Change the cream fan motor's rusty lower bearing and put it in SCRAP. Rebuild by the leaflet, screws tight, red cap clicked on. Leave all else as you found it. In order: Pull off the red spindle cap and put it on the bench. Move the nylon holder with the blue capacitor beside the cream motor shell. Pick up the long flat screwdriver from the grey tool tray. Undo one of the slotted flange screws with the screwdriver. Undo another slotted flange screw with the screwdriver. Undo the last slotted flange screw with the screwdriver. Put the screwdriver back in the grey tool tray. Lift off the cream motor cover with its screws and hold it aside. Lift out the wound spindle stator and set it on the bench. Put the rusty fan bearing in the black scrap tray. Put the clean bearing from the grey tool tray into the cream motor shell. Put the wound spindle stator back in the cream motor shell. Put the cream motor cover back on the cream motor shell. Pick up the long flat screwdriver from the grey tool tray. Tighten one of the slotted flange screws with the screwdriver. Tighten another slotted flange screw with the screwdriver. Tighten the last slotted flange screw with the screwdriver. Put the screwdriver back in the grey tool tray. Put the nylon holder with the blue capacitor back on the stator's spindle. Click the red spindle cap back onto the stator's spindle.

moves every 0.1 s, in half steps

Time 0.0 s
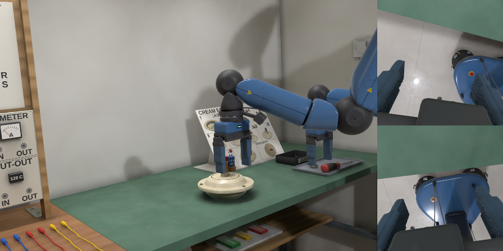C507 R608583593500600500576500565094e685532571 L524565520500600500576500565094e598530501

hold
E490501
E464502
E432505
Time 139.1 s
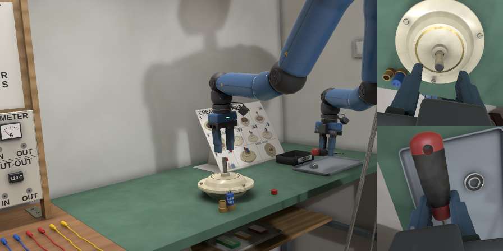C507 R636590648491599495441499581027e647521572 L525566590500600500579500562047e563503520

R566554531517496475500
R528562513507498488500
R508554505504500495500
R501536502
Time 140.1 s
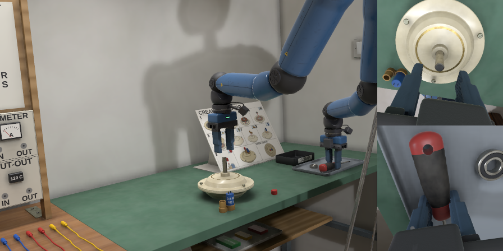C507 R642604651500600501440499580027e647520574 L525566590500600500579500562047e563504520

hold
hold
hold
R500484500
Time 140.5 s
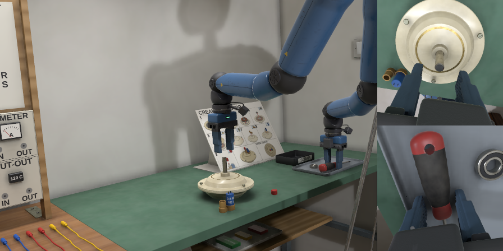C507 R642603651500600501440500580041e647520574 L524566590500600500579500562047e563504520

R500456500
R481442489500514500500
R447444470500540500500
R417456454498560501500
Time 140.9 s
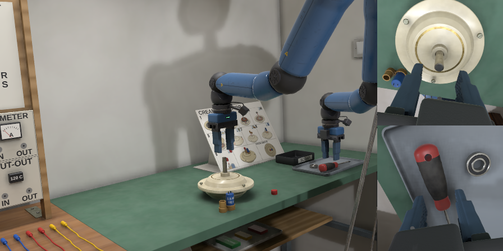C507 R639594649500600501447499585041e647521569 L525567590500600500579500562047e563503520

R403472446498572501500
R396486443498576501500
R394490440498578501500
R394488443498578501500
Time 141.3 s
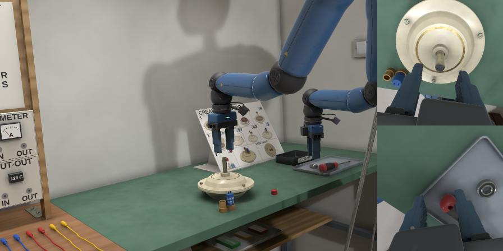C507 R615588636500600501505499600041e647521563 L524566590500600500579500562047e563503520

R394488443498578501500
R395488442499578503500
R398488442499578503500
R410490449498568501500
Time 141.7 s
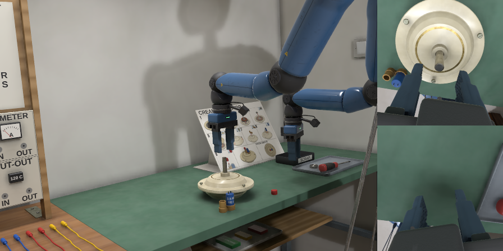C507 R592585624500600501560499580041e646521565 L525566590500600500579500562047e563503520

R430492462498550501500
R456496476498532501500
R481498489
hold
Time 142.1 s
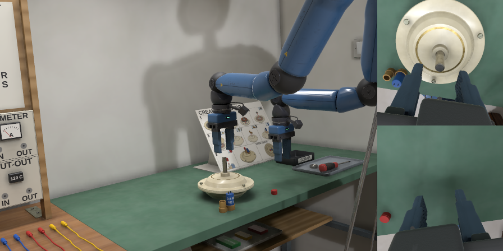C507 R582584618501600500578499562041e643521567 L524567590500600500579500562047e563504520

hold
hold
hold
hold
R498500501500502500500
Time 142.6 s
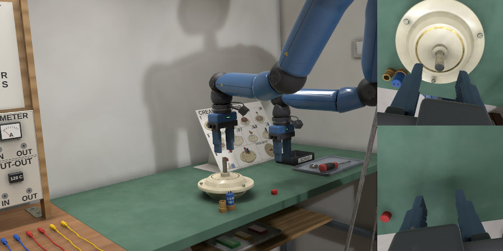C507 R582584618500600500578500562041e643521567 L525566590500600500579500562047e563504520

hold
hold
hold
R502500499 L501500497
R504500495 L503500493 B502499500
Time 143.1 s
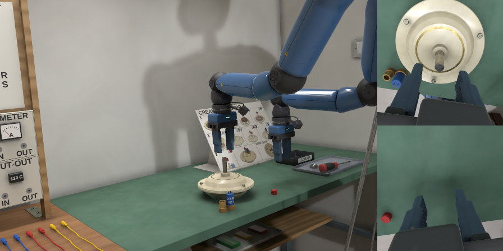C507 R582584618500600500579500561041e643521567 L525567590500600500579500562047e563504520

R505500490 L505500490 B505497500
R506500487 L507500488 B507496500
R506500484 L507500486 B508495500
R510500479 L509502480 B510493501
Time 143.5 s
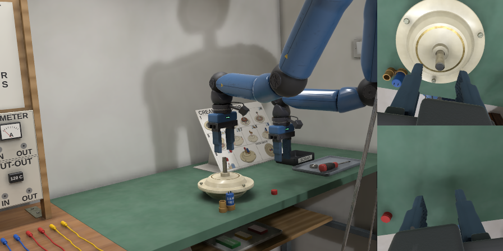C507 R582584618500600500579500561041e644521568 L525566590500600500579500562047e563506520

R512500475 L511500476 B511492501
R513500475 L514500474 B512492500
R514500474 L514500474 B512492500
R511500474 L511500474 B512492500
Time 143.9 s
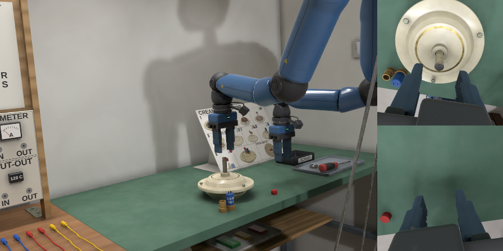C507 R582584618500600500579500561041e646521570 L525566590500600500579500562047e564510520

R511500474 L511500474 B512493500
R511500476 L511498476 B511493501
R510500479 L510500479 B510493501
R510498482 L510500482 B508494500
